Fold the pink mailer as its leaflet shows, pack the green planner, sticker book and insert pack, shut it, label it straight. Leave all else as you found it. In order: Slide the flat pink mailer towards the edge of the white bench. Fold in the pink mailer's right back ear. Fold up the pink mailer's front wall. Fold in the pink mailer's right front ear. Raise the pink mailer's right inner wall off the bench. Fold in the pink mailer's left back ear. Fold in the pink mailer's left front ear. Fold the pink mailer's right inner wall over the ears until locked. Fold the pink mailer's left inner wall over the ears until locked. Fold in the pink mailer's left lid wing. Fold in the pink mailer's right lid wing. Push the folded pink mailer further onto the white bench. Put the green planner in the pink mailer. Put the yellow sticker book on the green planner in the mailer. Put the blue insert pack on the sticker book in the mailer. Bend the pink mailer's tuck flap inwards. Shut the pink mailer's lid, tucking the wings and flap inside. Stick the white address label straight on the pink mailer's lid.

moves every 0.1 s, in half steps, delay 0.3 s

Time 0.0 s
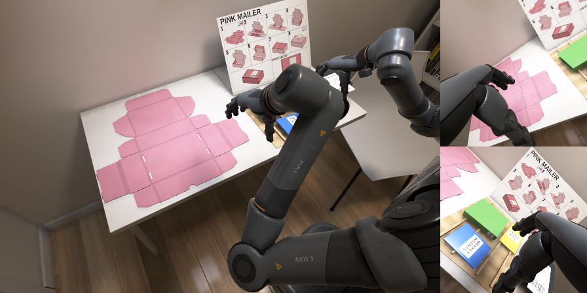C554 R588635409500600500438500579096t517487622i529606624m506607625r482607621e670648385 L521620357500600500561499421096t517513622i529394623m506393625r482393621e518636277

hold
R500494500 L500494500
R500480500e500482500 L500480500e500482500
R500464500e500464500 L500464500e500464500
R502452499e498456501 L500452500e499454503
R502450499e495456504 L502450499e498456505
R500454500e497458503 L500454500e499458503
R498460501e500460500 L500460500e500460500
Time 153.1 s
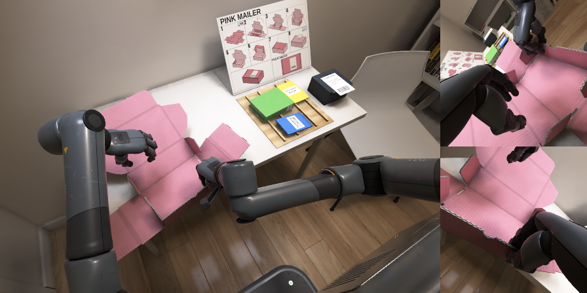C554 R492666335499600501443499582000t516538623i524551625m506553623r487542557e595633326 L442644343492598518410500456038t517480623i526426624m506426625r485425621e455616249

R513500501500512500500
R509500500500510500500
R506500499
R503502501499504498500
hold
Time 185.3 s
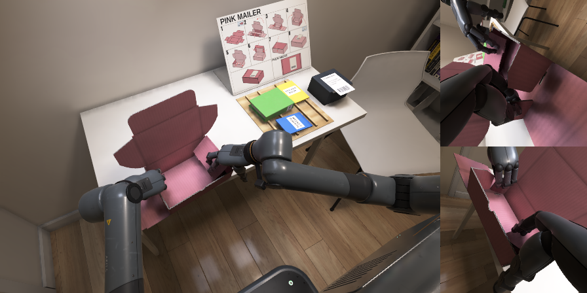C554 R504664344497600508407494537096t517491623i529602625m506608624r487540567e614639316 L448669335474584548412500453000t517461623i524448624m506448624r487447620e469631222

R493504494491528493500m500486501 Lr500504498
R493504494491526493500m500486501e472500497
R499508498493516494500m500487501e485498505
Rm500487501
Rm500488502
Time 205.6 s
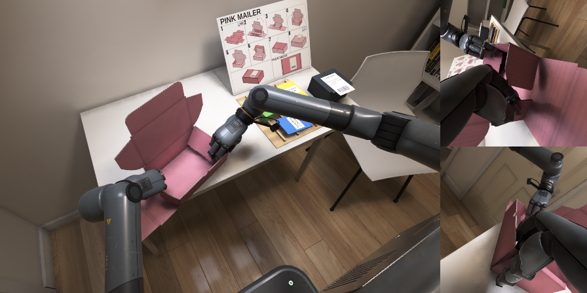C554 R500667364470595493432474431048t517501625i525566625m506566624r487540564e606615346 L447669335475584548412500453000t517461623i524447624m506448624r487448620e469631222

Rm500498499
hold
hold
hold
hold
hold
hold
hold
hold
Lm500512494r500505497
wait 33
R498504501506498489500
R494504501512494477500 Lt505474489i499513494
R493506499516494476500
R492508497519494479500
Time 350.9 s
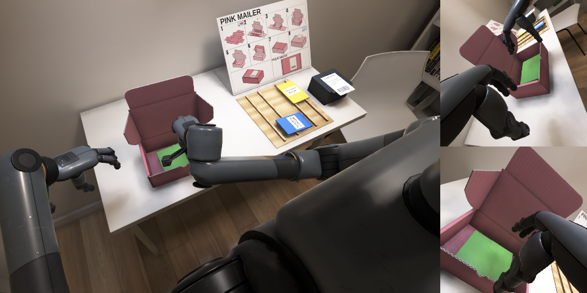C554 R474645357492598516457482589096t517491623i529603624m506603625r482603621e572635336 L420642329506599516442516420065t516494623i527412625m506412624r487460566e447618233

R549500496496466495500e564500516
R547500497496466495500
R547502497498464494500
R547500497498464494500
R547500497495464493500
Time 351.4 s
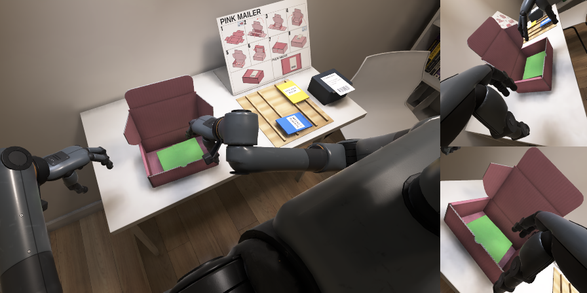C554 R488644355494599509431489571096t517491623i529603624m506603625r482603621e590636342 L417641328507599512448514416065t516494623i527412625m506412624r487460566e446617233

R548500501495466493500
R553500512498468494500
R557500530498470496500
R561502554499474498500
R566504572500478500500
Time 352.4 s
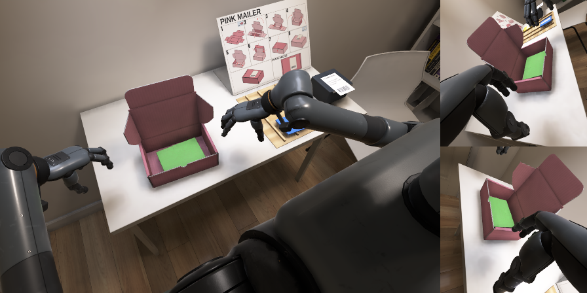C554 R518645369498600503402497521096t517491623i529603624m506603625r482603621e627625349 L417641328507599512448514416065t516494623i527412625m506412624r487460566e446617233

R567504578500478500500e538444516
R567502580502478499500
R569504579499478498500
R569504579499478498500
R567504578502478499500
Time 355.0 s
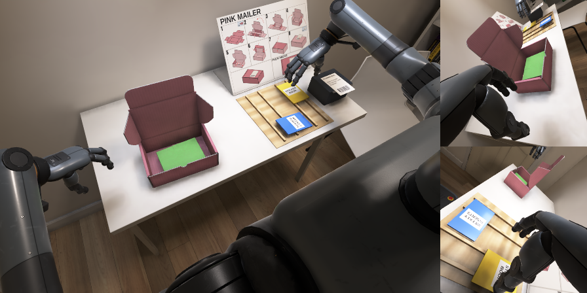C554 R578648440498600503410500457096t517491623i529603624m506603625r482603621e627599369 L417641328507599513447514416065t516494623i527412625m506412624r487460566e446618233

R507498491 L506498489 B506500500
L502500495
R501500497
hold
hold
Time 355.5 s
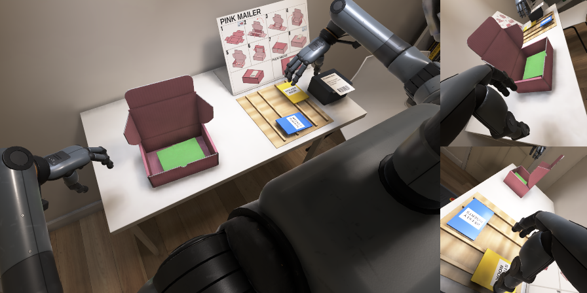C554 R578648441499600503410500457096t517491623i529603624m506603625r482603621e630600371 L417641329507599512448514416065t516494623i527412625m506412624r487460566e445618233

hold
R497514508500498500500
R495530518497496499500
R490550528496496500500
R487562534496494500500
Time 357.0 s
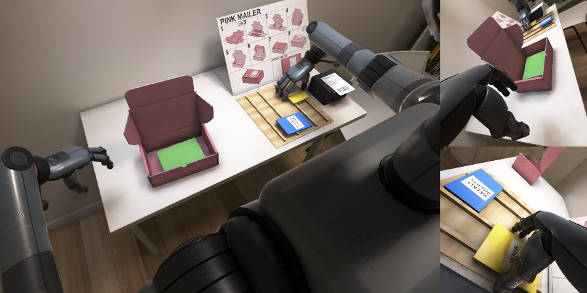C554 R576674449498600499412498453096t517491623i529603624m506603625r482603621e602601381 L417641329507599512448514416065t516494623i527412625m506412624r487460566e445618233

hold
R500500500t500503501i499493500m500494500r501494500
R500492500i499487500m500489500r501488500
Ri499488500m500488500r501487500
R502496499i499490500m500488500r501489500
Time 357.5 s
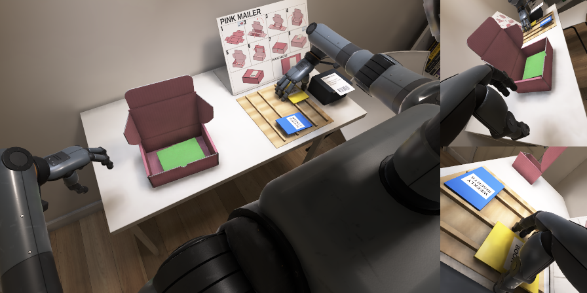C554 R576674449498600500412498453096t517490623i529603624m506603624r482603621e601601381 L417641328507599512447514416065t516494623i527412625m506412624r487460566e445618233

Rm500495500
Ri500499500m500495500r500499500
Rt500508502i500498500m500501500r500499500
Rt500515503i500495500m500499500
Rt500520503i499492500m500497499r500498500
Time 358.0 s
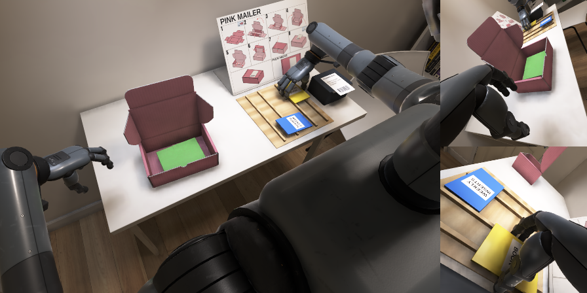C554 R576673449499600499412499453080t517491623i527588625m506588625r484588621e603602380 L417641329507599512448514416065t516494623i527412625m506412624r487460566e445618233

Rt500517503i499491500m500495500
Ri499490500r500497500
Rm500494500
R500498500
R500492500
R502484499
R503470501
R503458501
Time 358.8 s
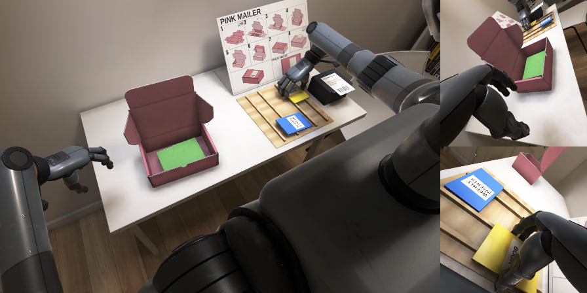C554 R576673449499600500412499453077t517494624i527588625m506589625r484589621e603601380 L417641329507599512448514416065t516494623i527412625m506412624r487460566e445618233

R501442502499500498500
R500428500
R500420500
R502420499502500499500e535476500
R501432502
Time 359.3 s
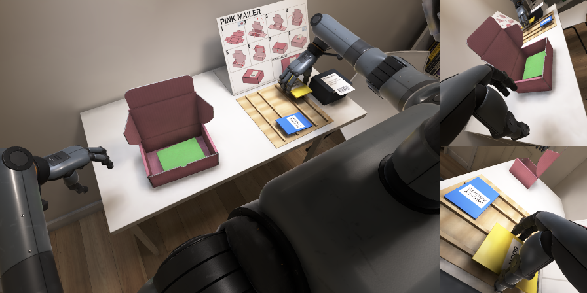C554 R576664449499600499412499453077t517494624i527588625m506589625r484589621e609601379 L417641329507599512447514416065t516494623i527412625m506412624r487460566e445618233

R499452498
R486474482
R471492463
R454498439500502500500
R445496424
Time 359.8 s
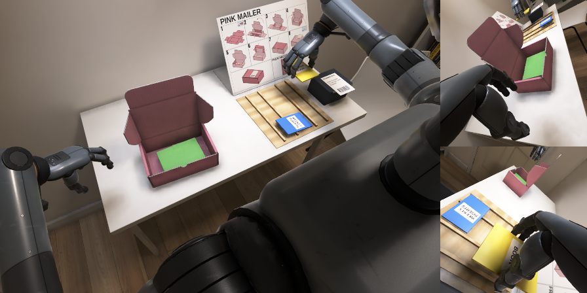C554 R576645449500600500412500453077t517494624i527588625m506589625r484589621e617596379 L417641329507599512447514416065t516494623i527412625m506412624r487460566e445618233

R440496417500502500500
R435498417500504500500
R435498417
R437498416498502501500e520510480
R437498416498502501500
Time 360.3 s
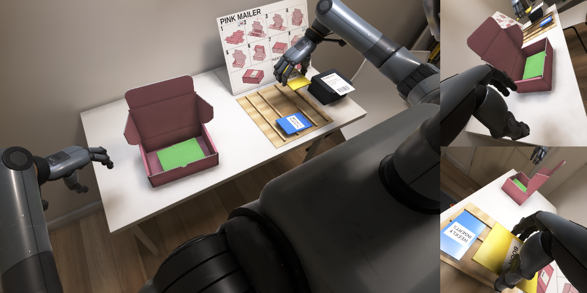C554 R563644432501600500411501454077t517494624i527588625m506589625r484589621e627602371 L417641329507599512447514416065t516494623i527412625m506412624r487460566e445618233

R435496417
R435498417499502503500
R435498417
R435498417500502500500
R435498417500504500500
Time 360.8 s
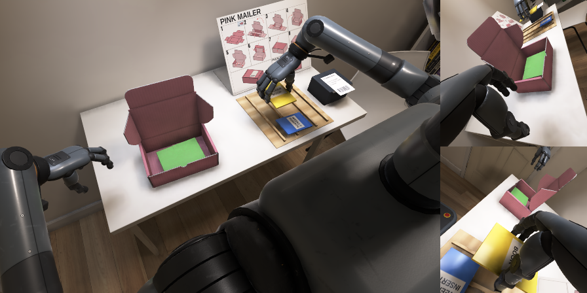C554 R545644409501600500410501456077t517494624i527588625m506589625r484589621e632606366 L417641329507599512447514416065t516494623i527412625m506412624r487460566e445618233

R435498417
R437498416
R435498417498502501500
R435498417500504500500
R435498417
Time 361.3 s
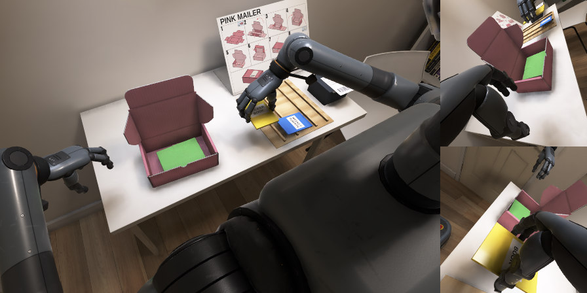C554 R528644386501600500409501458077t517494624i527588625m506589625r484589621e629611365 L417641329507599512447514416065t516494623i527412625m506412624r487460566e445618233

R436498419499502503500
R431498432499502503500
R421500449
R411504480
R402506506
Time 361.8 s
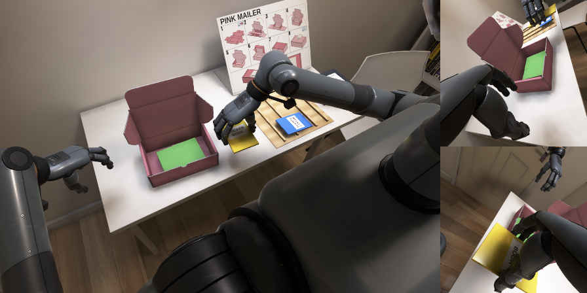C554 R510644363501600500408501460077t517494624i527588625m506589625r484589621e617617366 L417641329507599512448514416065t516494623i527412625m506412624r487460566e445618233

R397506519498500501500e401500508
R400506520
R418506516
R440504513
R469502509
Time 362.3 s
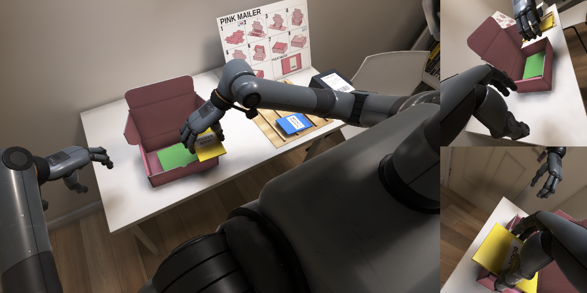C554 R486645359501600500408501460077t517494624i527588625m506589625r484589621e592619370 L417641329507599512448514416065t516494623i527412625m506412624r487460566e445618233

hold
hold
Rt501515502
hold
hold
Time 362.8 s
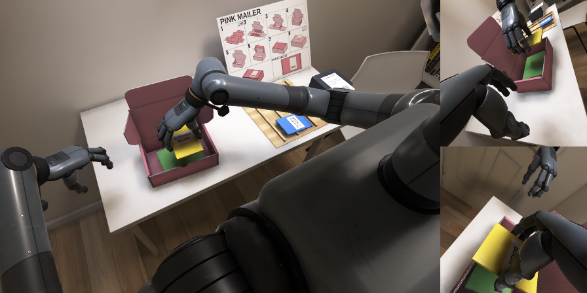C554 R472646361501600500408500460077t517494624i527588625m506589625r484589621e579617370 L417641329507599512448514416065t516494623i527412625m506412624r487460566e445618233

R491512504501502502500
R481528511503502501500
R473544514504502500500
R471554513505502502500
R479560511
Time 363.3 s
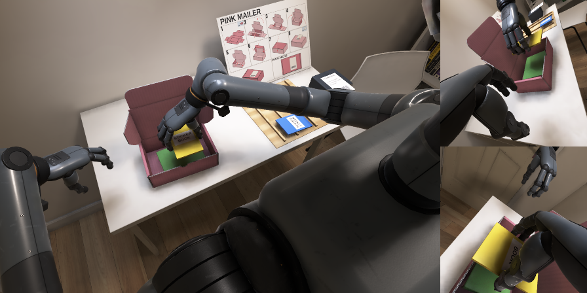C554 R471647362500600500408500461077t517495624i527588625m506588625r484589621e579618370 L417641329507599512447514416065t516494623i527412625m506412624r487460566e445618233

R490560507
R497550503
R501540502
R500526500
R500516500
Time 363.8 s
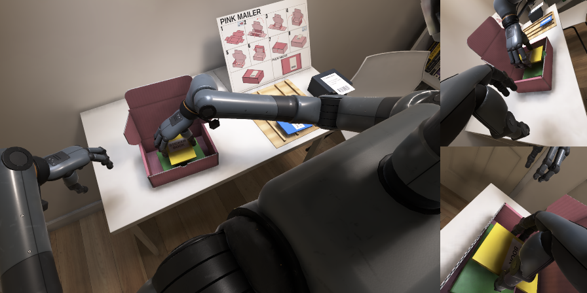C554 R465661365499600503407500462077t517495624i527588625m506588625r484589621e575620367 L417641329507599512448514416065t516494623i527412625m506412624r487460566e445618233

hold
R502502499
hold
hold
Rt500507501i500495500m500498499r500498500
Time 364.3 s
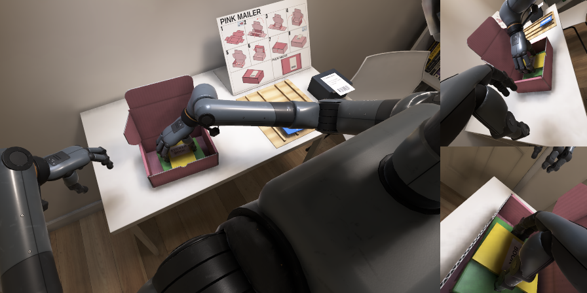C554 R465668366499600503407500462077t517495624i527588625m506588625r484589621e575622365 L417641329507599512448514416065t516494623i527412625m506412624r487460566e445618233

Rt500499500i500499500m500499500r500499500
Ri500501500m500501500r500501500
Rt500499500i500502500m500502500r500502500
Rt501500500i500503500m500503500r500503500
Rt500499500i500503500m500504500r500504500
Rt500495498i501511500m500512500r499510500
Ri501513500m500514500
Rt500498500i501508500m500513500r499507500
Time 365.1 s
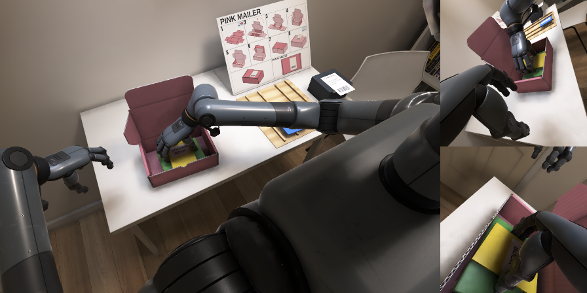C554 R465668366499600503407500462081t517492623i527590625m506590624r484590621e576622365 L417641329507599512448514416065t516494623i527412625m506412624r487460566e445618233

Rt500501500i500501500m500508499
R500498500t500502501
R500496500t500504501m500498500
R502484499m500495500
R502464499m500495501
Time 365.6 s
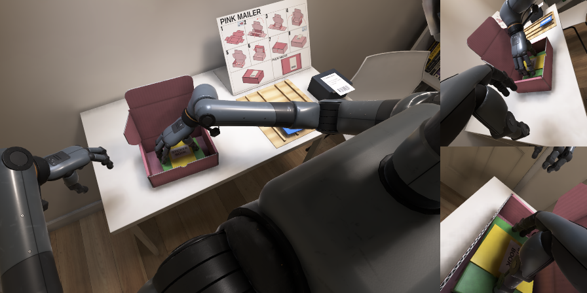C554 R465668366499600503407500462096t517488622i529602625m506606624r483601621e576622365 L417641329507599512448514416065t516494623i527412625m506412624r487460566e445618233

R504446498
R505432496
R518428486499502498500m500499500
R537430469
R553446462500506500500
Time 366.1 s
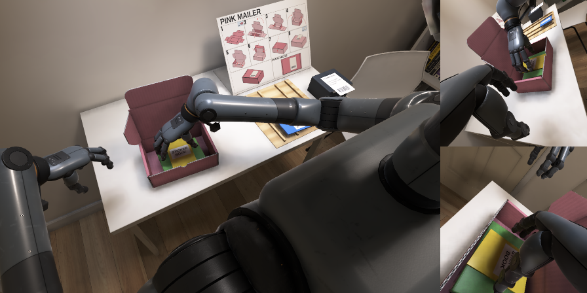C554 R466661365499600503407500462094t517491623i529601625m506602625r483601621e576620367 L417641329507599512448514416065t516494623i527412625m506412624r487460566e445618233

R559464470500516500500
R559482481497526499500
R555496491497534499500
R555502496497536499500
R556502498497536499500
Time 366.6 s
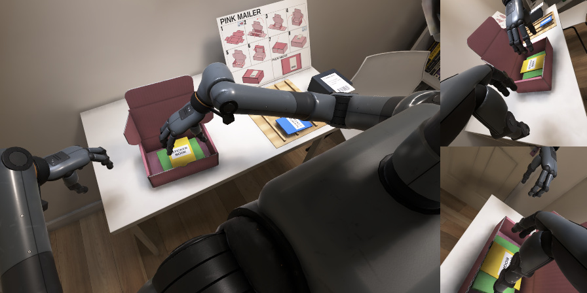C554 R476645358499600503405500468093t517492623i529601625m506602625r483601621e585620369 L417641329507599512448514416065t516494623i527412625m506412624r487460566e445618233

R556500498499538498500
R556502498499538498500
R555502496497538499500
R556500498497536499500
R560502507499536498500
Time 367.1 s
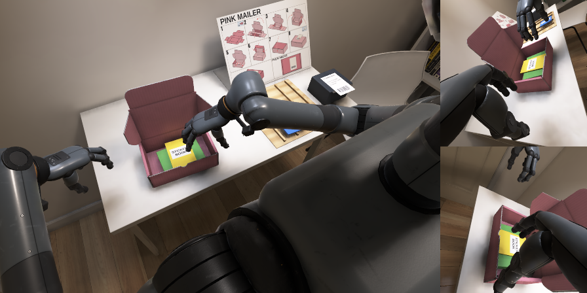C554 R491644356500600501400500502093t517492623i529601625m506602625r483601621e600626363 L417641329507599512447514416065t516494623i527412625m506412624r487460566e445618233

R567504523499534498500
R577506541499530498500
R584506557501528497500
R587506565502528499500e576488460
R588506566500526500500e548524416
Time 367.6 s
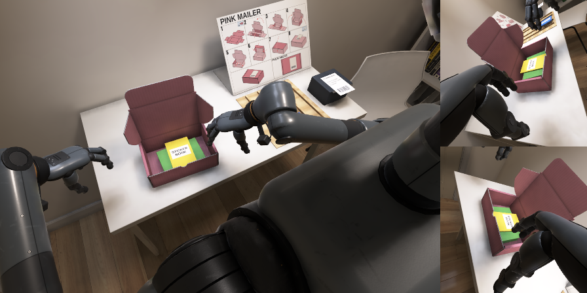C554 R507645358500600500406500535093t517492623i529601625m506602625r483601621e614630354 L417641329507599512448515416065t516494623i527412625m506412624r487460566e445618233

R590508566499526498500e515548384
R591510565501528497500e508536398
R591510565501528497500e521508434
R590508567501528497500
R589508568501528497500
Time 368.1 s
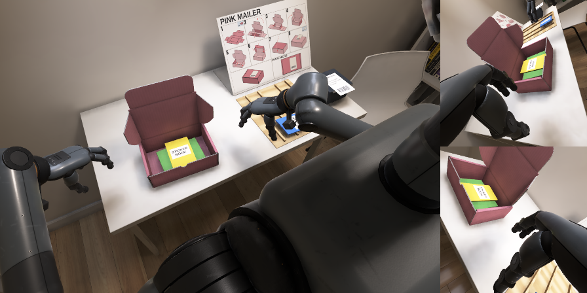C554 R530646374499600499419500558093t517492623i529601625m506602625r483601621e629633336 L417641329507599512447514416065t516494623i527412625m506412624r487460566e445618233

R588508566501528497500
R587506565500528500500
R587506565500528500500
R579506557502524499500
R564504546502520499500
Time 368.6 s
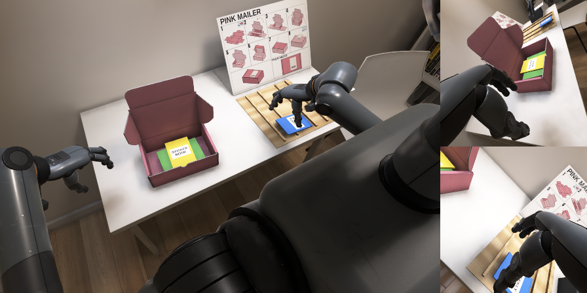C554 R554648393500600499437501577093t517492623i529601625m506602625r483601621e636632323 L417641329507599512448514416065t516494623i527412625m506412624r487460566e445618233

R541502530501514497500
R516500513
hold
R497500499500500500500
hold
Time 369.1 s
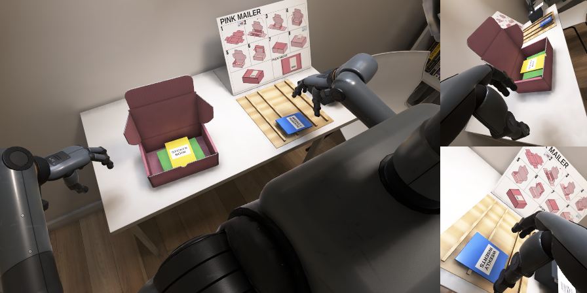C554 R573649407500600500454500589093t517492623i529601625m506602625r483601621e639631320 L417641329507599512448514416065t516494623i527412625m506412624r487460566e445618233

R498510501t500499500i500502500m500502500r500502500
R494530501500498504500
R489552500499496507500
R487570499498496510500
R487576501497498508500
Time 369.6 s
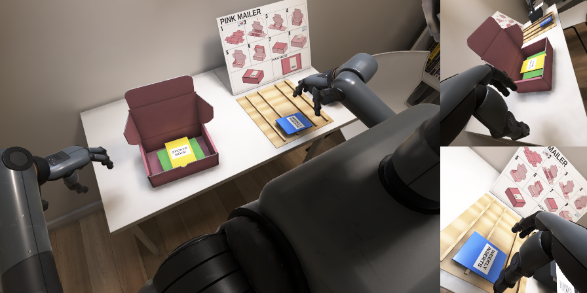C554 R573650407500600500454500589094t517492623i529602625m506602625r482602621e639631320 L417641329507599512448514416065t516494623i527412625m506412624r487460566e445618233

R494574501
R498560501501498502500
R499544498
R499530498
R500518500
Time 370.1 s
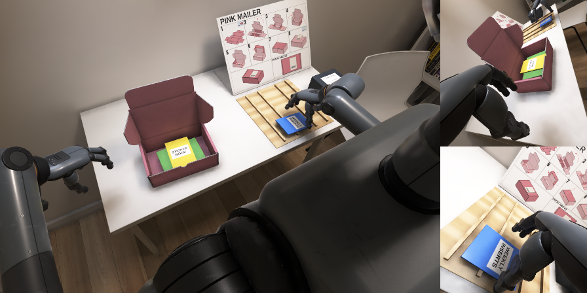C554 R570667407494600497452500588096t517491623i529603624m506603625r482603621e636633315 L417641329507599512448514416065t516494623i527412625m506412624r487460566e445618233

R500510500
hold
hold
hold
R502502499t500506500i499494500m500494500r501494500
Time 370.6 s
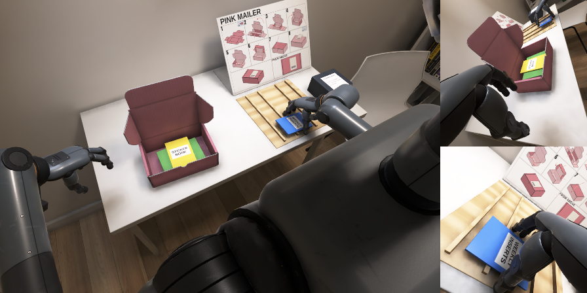C554 R569674407493600499451498587096t517491623i529603624m506603624r482603621e635634313 L417641328507599513447514416065t516494623i527412625m506412624r487460566e445618233

R502500499t500512500i499488500m500488500r501489500
R501500502t500513500i499488500m500487500r501488500
Rt500512500i499489500m500487501r501488500
Rt500504501i500499501m500500501r500499500
Rt500510501i500496501m500501500r500499500
Rt500518501i500493501m500499500r500498500
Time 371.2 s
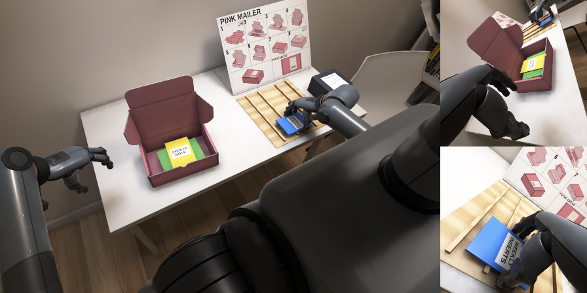C554 R569674407493600499451498587078t517499623i528593625m506595624r483594621e635634313 L417641329507599512448514416065t516494623i527412625m506412624r487460566e445618233

Rt501518501i499491501r500498500
Rt501518500i499489500m500496500r500497500
hold
hold
hold
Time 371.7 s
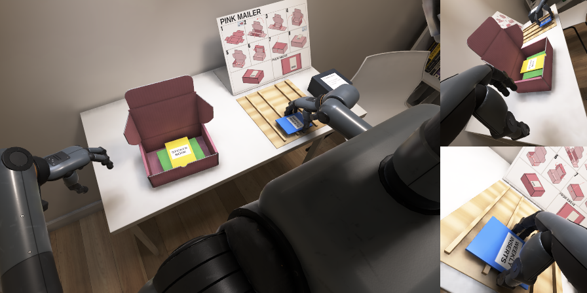C554 R569674407493600498451498587076t517501624i528594625m506595624r483594621e635634313 L417641329507599512448514416065t516494623i527412625m506412624r487460566e445618233

R502492499498502501500
R502478499
R501454502499502498500
R500432500
R498414501500500496500
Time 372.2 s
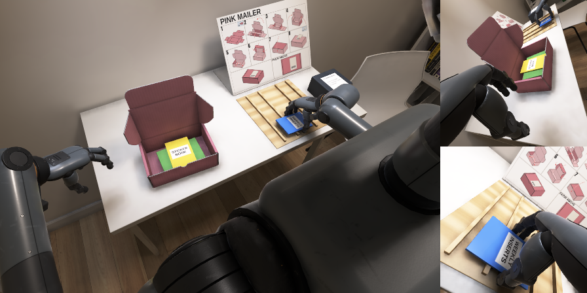C554 R570674407493600498452499588076t517501623i528593625m506594624r483593621e635634313 L417641329507599512448514416065t516494623i527412625m506412624r487460566e445618233

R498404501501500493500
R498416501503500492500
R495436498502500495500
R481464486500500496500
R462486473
